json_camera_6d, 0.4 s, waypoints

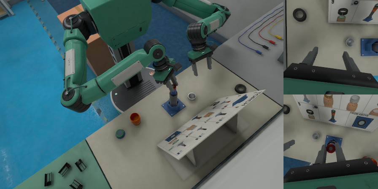R 145 -38 804, 46 64 61, -55 75 -37, 25. L 318 -127 918, 31 79 53, -90 43 -11, 73. Base. Camera 868, -15 -53 -84
{"right": {"position": [0.145, -0.038, 0.804], "rotation": [0.698, 0.163, -0.697, -0.546, 0.752, -0.370], "gripper": 0.025}, "left": {"position": [0.318, -0.127, 0.918], "rotation": [0.317, 0.441, -0.840, -0.896, 0.430, -0.113], "gripper": 0.073}, "base": [0.000, 0.000, 0.000]}

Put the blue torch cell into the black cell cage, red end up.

{"right": {"position": [0.149, -0.022, 0.831], "rotation": [0.698, 0.163, -0.697, -0.546, 0.751, -0.371], "gripper": 0.017}, "left": {"position": [0.318, -0.127, 0.918], "rotation": [0.317, 0.441, -0.839, -0.896, 0.430, -0.112], "gripper": 0.073}, "base": [0.000, 0.000, 0.000]}
